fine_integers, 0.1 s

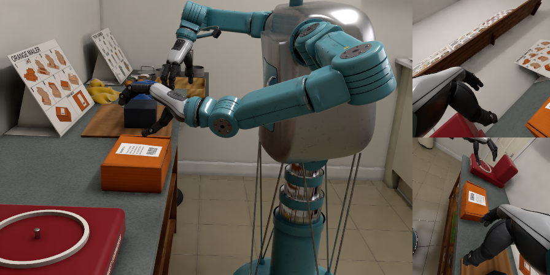R 406 -50 1003, -9 -11 -99, 64 76 -14, 84, tips 15 -3 124, 21 97 125, 4 96 126. L 510 331 1016, 74 -31 -59, -54 24 -80, 70, tips 15 -4 125, 21 -89 126, 4 -89 125. Base. Camera 423 1317 1317, -7 -94 -33, -100 6 4
40619,-5039,100296,-10610,-29025,2062,8426,1493,-308,12431,2143,9665,12544,387,9569,12582,50999,33097,101593,-13349,20242,-10117,7017,1474,-380,12452,2067,-8895,12574,441,-8897,12530,0,0,0

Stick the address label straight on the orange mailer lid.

done
